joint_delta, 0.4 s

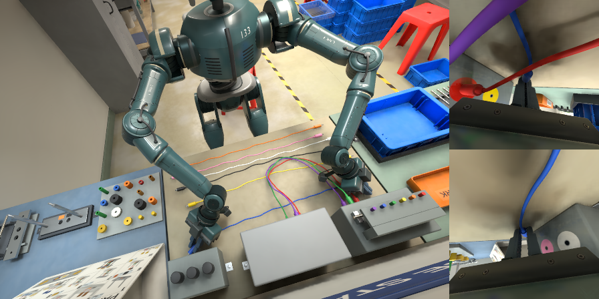R joints 88 23 -124 68 -123 72 -62, 625 -299 816, 39 -58 -72, 83 56 0, 13. L joints 84 31 -115 74 -134 74 -65, 617 319 816, 43 55 -71, -80 61 -1, 2. Torso joints 367. Base. Camera 781 -130 1538, -57 3 -82, 25 96 -14

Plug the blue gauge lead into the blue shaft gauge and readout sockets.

R496483515495534574562487 L495493512491529564551498 B500500500
